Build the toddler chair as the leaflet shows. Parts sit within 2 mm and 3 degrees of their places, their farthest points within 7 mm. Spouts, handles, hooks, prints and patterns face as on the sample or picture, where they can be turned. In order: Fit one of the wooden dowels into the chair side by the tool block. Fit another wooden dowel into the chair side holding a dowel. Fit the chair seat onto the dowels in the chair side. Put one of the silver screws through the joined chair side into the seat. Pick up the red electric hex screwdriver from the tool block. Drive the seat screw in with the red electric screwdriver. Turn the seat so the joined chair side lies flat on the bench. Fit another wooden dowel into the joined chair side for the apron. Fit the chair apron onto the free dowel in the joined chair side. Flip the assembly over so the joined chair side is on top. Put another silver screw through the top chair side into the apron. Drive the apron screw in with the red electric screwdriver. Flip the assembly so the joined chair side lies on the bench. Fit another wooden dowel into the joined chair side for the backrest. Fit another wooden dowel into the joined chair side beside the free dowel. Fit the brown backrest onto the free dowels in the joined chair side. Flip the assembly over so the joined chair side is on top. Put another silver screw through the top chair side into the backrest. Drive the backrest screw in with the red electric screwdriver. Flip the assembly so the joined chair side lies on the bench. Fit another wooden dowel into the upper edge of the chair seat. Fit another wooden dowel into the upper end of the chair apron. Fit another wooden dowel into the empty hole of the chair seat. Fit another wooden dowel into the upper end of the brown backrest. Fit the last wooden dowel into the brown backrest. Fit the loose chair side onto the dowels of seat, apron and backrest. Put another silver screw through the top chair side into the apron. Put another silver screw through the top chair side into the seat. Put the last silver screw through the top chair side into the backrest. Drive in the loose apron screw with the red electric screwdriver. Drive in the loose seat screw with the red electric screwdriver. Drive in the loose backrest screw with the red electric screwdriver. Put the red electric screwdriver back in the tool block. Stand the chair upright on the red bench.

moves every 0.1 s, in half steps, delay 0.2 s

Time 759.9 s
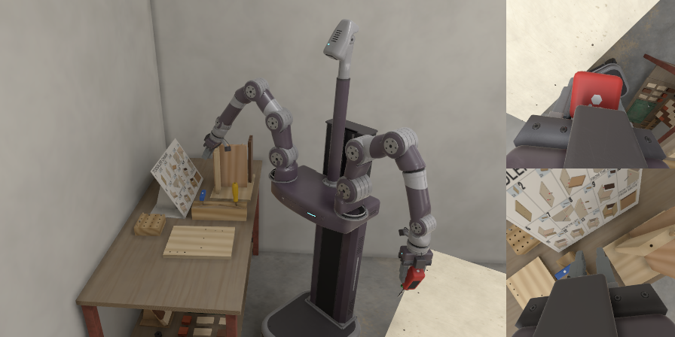C527 R437720706456587522545500589021e503619667 L636746514500600500400500498046e617627542

R416532427500486500500
R417532430502486501500
R417536430501488503500
R418538429501488503500
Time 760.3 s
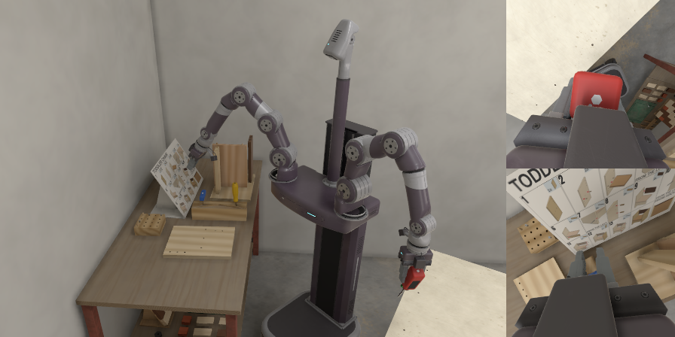C527 R419727691454587517536500593021e490623665 L636746514500600500400500498046e617627542

R421540428500488500500
R422542429499486502500
R424546430501486503500
R424546433501488503500
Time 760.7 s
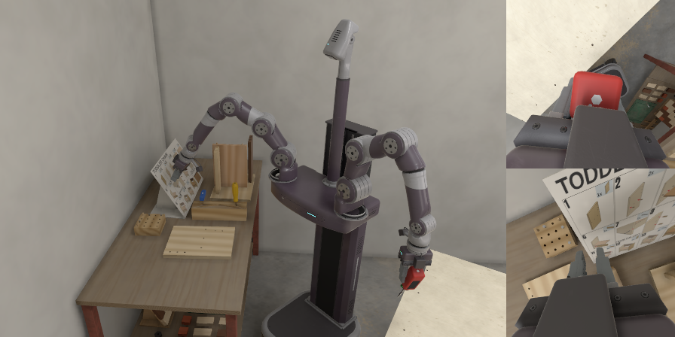C527 R402735676453587513527500596021e477633660 L636746514500600500400500498046e617627542

R426548434499488502500
R426548434499486502500
R425548436499486502500
R427548437499488502500
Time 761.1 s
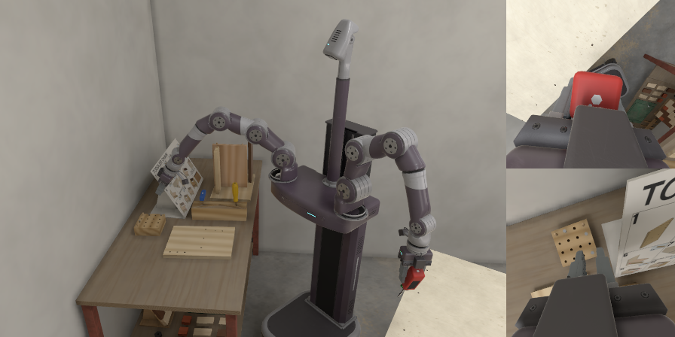C527 R385745661451587509518500598021e465647653 L636746514500600500400500498046e617627542

R429548436501488503500
R437544444501488503500
R446538455499490502500
R462526467498492503500
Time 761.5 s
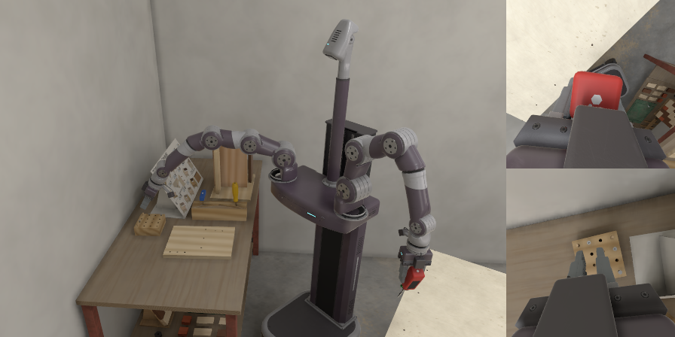C527 R369756647451587505509500600021e456665646 L636745514500600500400500498046e617627542

R477514480
R490504493
R498502499
hold
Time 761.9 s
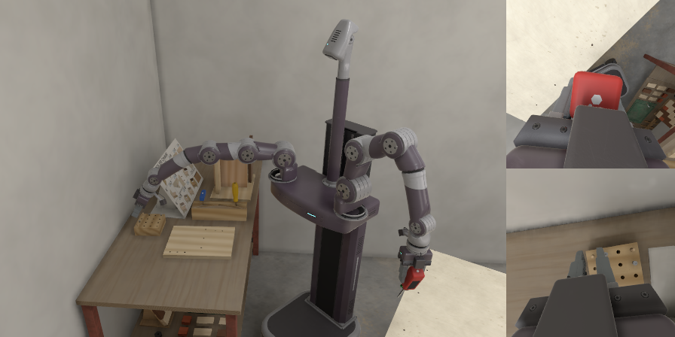C527 R361761641450586502504500600021e453681643 L636745514500600500400500498046e617627542

hold
hold
hold
R503496502
R505496503
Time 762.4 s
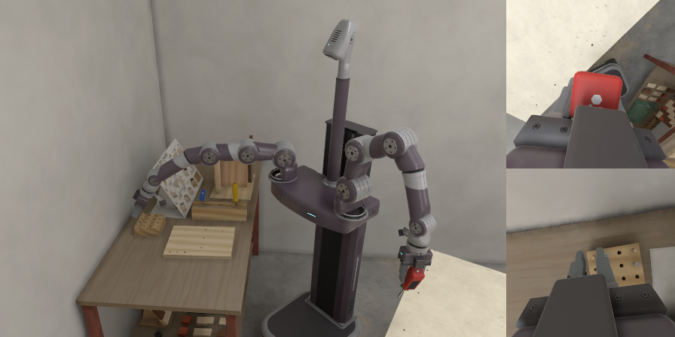C527 R361762641449586502504500600021e453683643 L636746514500600500400500498046e617627542

hold
hold
hold
R500504500
R500512500
